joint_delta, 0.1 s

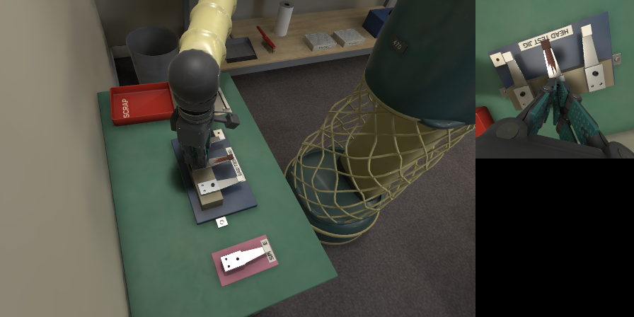R joints 88 9 91 76 88 91 -83, 812 156 72, -1 0 -100, 50 86 -1, 7. Torso joints 652. Camera 891 522 605, -26 -52 -81, -95 30 11

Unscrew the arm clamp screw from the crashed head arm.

R504493502494502499244499 T495
